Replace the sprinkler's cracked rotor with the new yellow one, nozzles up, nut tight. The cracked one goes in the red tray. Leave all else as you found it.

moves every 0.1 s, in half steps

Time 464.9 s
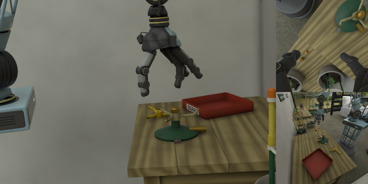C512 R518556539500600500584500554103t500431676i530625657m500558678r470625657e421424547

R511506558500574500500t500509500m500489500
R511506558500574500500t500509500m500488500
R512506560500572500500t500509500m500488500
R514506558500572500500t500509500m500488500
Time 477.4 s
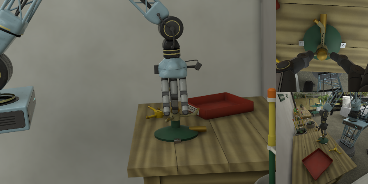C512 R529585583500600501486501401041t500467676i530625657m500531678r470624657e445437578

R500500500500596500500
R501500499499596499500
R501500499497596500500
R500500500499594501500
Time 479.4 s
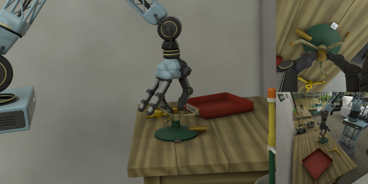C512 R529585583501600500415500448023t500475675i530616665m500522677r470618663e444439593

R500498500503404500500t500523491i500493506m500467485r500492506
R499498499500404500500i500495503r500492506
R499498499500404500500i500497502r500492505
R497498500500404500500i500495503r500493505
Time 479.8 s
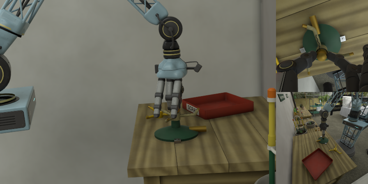C512 R529585583500600500470500405023t500475675i530609669m500521677r470608670e445437584

R499498499500404500500i500494504r500494503
R497498500500404500500i500496502r500496502
R499498499501404501500i500497501r500499500
R497498497501404501500i500498501r500496502
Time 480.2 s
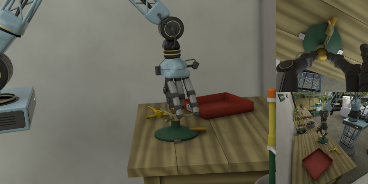C512 R529585583500600500540500408023t500475676i530603673m500521677r470604672e446437577

R497498497501404501500i500496502r500495502e504498452
R497498497501404499500i500495502
R497500497501404499500i500497502r500496502
R497498497500404500500i500497501r500496502
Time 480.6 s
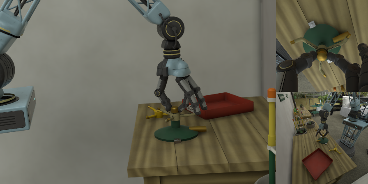C512 R529585583500600500591500458023t500476675i530599675m500522678r470598675e447437568

R499500496501404501500
R499500496501404501500
R499498496500404500500t500522491i500498501
R500500497500404500500
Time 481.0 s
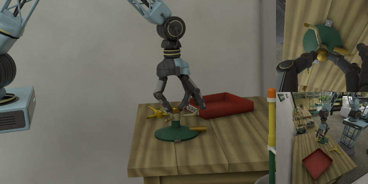C512 R529585583500600500596501528023t500476675i530596676m500522678r470595676e448438560

R502500496500404500500
R502498496500402500500
R502500496501400499500
R502500496501400499500e509512448
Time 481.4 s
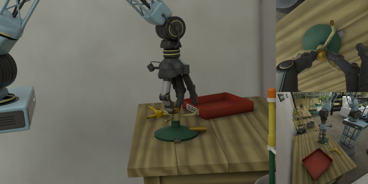C512 R529585583500600500552500585023t500476675i530595676m500522678r470595676e449439552

R502498496500400500500
R503500497500402500500
R503500497500402500500
R503498497501404499500
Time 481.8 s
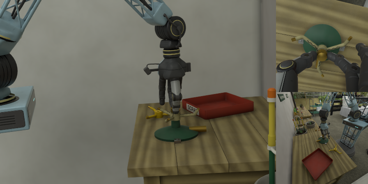C512 R529585583500600499482501598023t500476675i530595676m500522678r470595676e451442542

R504500499501404499500
R503500500501404499500
R503498500500404500500
R503498500500406500500
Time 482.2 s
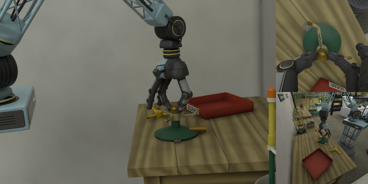C512 R529585583500600499422500562023t500476675i530595676m500522678r470595676e452446532

R503500500501410499500e507528449
R503500500501414499500e509536439
R503498500501412499500
R503498500501408499500e512540442
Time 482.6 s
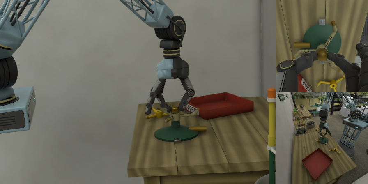C512 R529585582500600500400500500023t500476675i530595676m500522678r470595676e454453521

R501498501501406499500
R501500501501406499500m500466483
R501500501499424499500
R500498500499462499500
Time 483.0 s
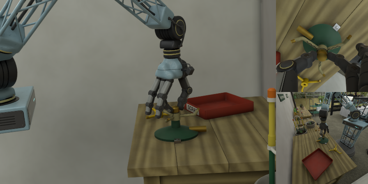C512 R529585582501600500417500444023t500476675i530595676m500522678r470595676e456460512

R500498500500490500500
hold
hold
R500498500500502500500t500512496m500480493
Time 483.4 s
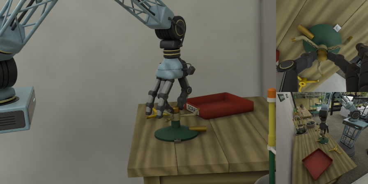C512 R529585582500600500418500443023t500476675i530595676m500522678r470595676e456461511

R500498500500504500500t500501500m500498500
R500498500500504500500t500499500m500501500
R500500500500504500500
R500500500500506500500t500500499m500500499
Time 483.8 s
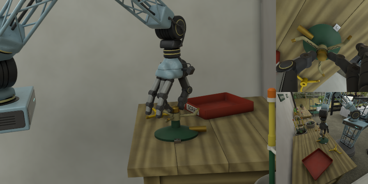C512 R529585582500600500417500445027t500474676i530595676m500524678r470595676e456461511

R500500500500514500500t500499500
R500500500500544500500t500496500m500503500
R499500501500574500500t500493500i500514492m500507500r500514492e492474529
R499500501500590500500i500517491m500507500r500519489
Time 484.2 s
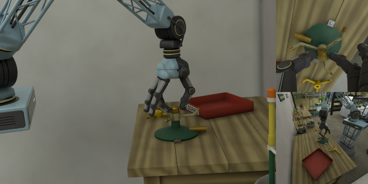C512 R529585583501600500402501481036t500469676i530602673m500529678r470602673e455457515

R500500500500596500500t500497500i500517490m500503500r500523486
R500500500500596500500i500516489r500516488
R500500500499596501500i500512491r500510492
R499500499499596501500i500509493r500506495
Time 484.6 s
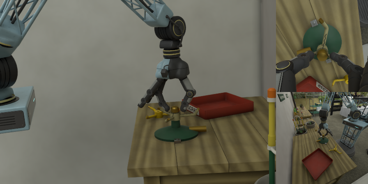C512 R529585582501600499414501551040t500467676i530621660m500531678r470622659e453450526

R500498500500596500500
R500498500500596500500i500502498e493478539
R500500500500596503500i500502498
R500502500500596503500i500503497
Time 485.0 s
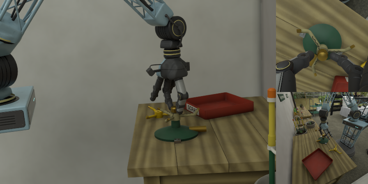C512 R529585582500600500469500595040t500467676i530622660m500531678r470625657e452445535

R500500500500596500500
R499498501499594499500
R500498500499596501500
R500500500499598501500i500504496
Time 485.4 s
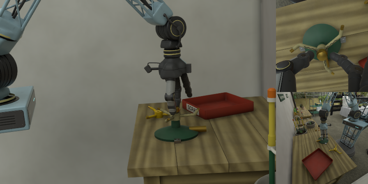C512 R529585583500600500531501595040t500467676i530622659m500531678r470625657e450441546

R500500500500600500500
R497500500500600500500e493490537
R499500499499600501500
R500500500499598501500
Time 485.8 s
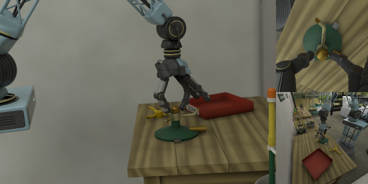C512 R529585582499600500592501540040t500467676i530622659m500531678r470625657e449439554

R501498501500596500500
R500498500500594500500
R499500499500596500500
R499500501499596501500
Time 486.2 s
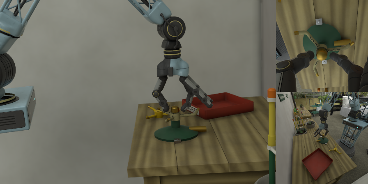C512 R529585583499600501595501469040t500467676i530622659m500531678r470625657e447437563

R500500500499596501500e495498532
R500500500499594499500
R499500499499594499500
R499498501500596500500
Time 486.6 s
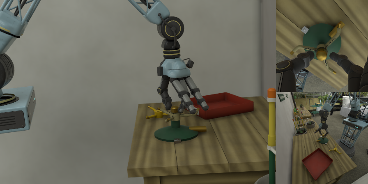C512 R529585583500600501552501414040t500467676i530622659m500531678r470625657e446437571

R500500500499596501500
R500500500499596501500
R500500500500596500500
R500498500500596500500
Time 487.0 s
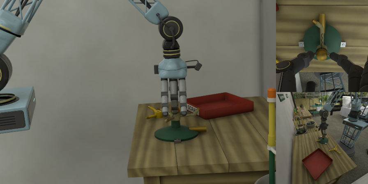C512 R529585583500600501482501402040t500467676i530622659m500531678r470625657e445437579

R499498499499594501500e496502534
R499500501499594501500
R500500500499596499500
R500500500499596499500
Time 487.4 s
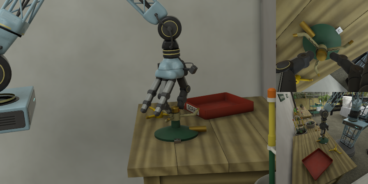C512 R529585583501600501428501431040t500467676i530622659m500531678r470624657e444437587

R500498500499596501500
R500500500499594501500
R500500500500566500500
R499500499500528500500
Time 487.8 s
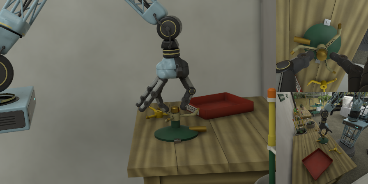C512 R529584583501600500401501489040t500467676i530622659m500531678r470624657e443439595

hold
hold
Ri500502498
R500500500500496500500t500504500m500496500
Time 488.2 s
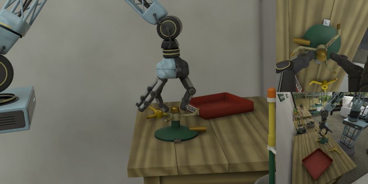C512 R529585583500600500401500490040t500468676i530622660m500530678r470624657e443439596

R501500499t500508500m500493500
R501500499500496500500t500505500i500503497m500494500
R500500500500492500500t500505500m500495500
R500500500500484500500t500505500m500495500
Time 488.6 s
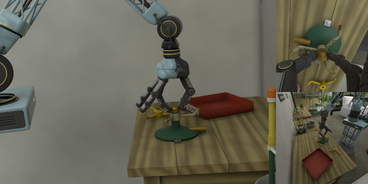C512 R529585583500600500401500484028t500473676i530621661m500524678r470624657e443439595

R500500500500454500500t500507498i500503498m500489496r500498502e502492473
R500500500500422500500t500515494i500499501m500476490r500494505
R499498499500406500500t500522490i500495504m500467484r500493506
R499498501500404500500i500492506m500469485r500492506
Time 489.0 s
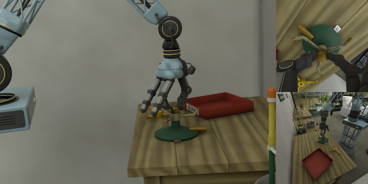C512 R529585583500600500425500433023t500475675i530618663m500521677r470619662e444438589

R499498501501404499500t500523491i500492506m500468485r500492506
R497498500503404500500i500492506r500492506
R497498500501404501500i500492505r500492505
R496498498500404500500i500493505r500492505
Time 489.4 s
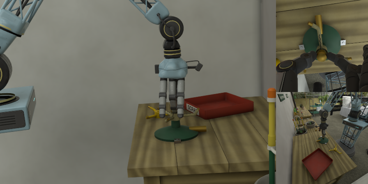C512 R530585583500600501479501402023t500475675i530610669m500521677r470610668e445437580

R496498498500404500500i500495503r500492505
R496498498500404500500i500496502r500492505
R494498497501404501500i500499500
R494498497501404501500i500498501e503500453
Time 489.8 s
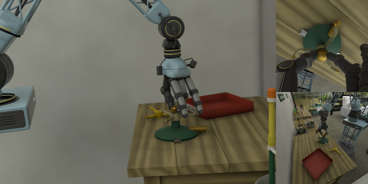C512 R529585583500600501556501417023t500475675i530604672m500521677r470600674e446436573

R496498496500404500500i500496502r500499500
R496498496500404500500
R496498496500404500500i500496502r500499500
R497498494501404501500i500497501r500497501
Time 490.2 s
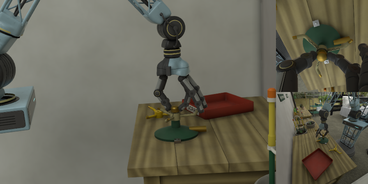C512 R529585584500600500597500475023t500476675i530600674m500522677r470599675e447437565

R497498494500404500500
R499498493500404500500i500497501r500496501
R499498493500404500500i500497501
R500498494500404500500
